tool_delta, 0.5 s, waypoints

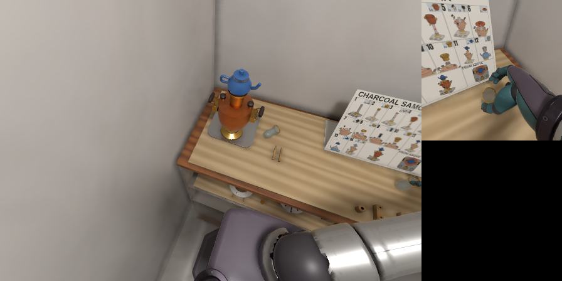R 828 737 264, -19 88 43, 92 0 40, 60, tips 15 9 125, 23 84 126, 6 85 125, -10 40 66, -21 39 59. Base. Camera 857, 0 86 51, 100 0 0

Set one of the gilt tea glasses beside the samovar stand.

R484500527500500501500t500500500i500500500m500500500r500500500l500500499 B500500500
